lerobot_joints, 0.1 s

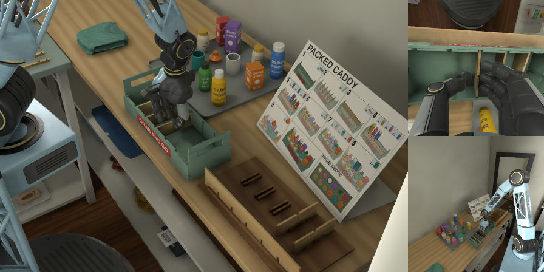R joints 51 24 34 136 -14 25 -85, 479 -118 872, 3 13 -99, 18 97 13, 18, tips 0 -21 176, 30 19 178, 0 20 178, -30 20 178. Torso joints 462. Base. Camera -223 -967 1778, 52 53 -67, 72 -70 0
{"j1.pos": 50.9, "j2.pos": 24.5, "j3.pos": 34.2, "j4.pos": 136.0, "j5.pos": -14.0, "j6.pos": 24.9, "j7.pos": -85.5, "grip.pos": 12, "thumb_x.pos": 0.0, "thumb_y.pos": -21.5, "thumb_z.pos": 175.6, "index_x.pos": 30.3, "index_y.pos": 19.5, "index_z.pos": 178.1, "middle_x.pos": 0.0, "middle_y.pos": 19.6, "middle_z.pos": 178.3, "ring_x.pos": -30.3, "ring_y.pos": 19.7, "ring_z.pos": 177.9, "t1.pos": 461.7, "forward.pos": 0.0, "left.pos": 0.0, "turn_left.pos": 0.0}

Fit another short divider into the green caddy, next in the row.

{"j1.pos": 57.7, "j2.pos": 21.9, "j3.pos": 37.2, "j4.pos": 133.5, "j5.pos": -11.6, "j6.pos": 30.8, "j7.pos": -91.5, "grip.pos": 13, "thumb_x.pos": 0.0, "thumb_y.pos": -22.5, "thumb_z.pos": 175.6, "index_x.pos": 30.3, "index_y.pos": 20.6, "index_z.pos": 178.1, "middle_x.pos": 0.0, "middle_y.pos": 20.8, "middle_z.pos": 178.2, "ring_x.pos": -30.3, "ring_y.pos": 20.8, "ring_z.pos": 177.9, "t1.pos": 461.7, "forward.pos": 0.0, "left.pos": 0.0, "turn_left.pos": 0.0}
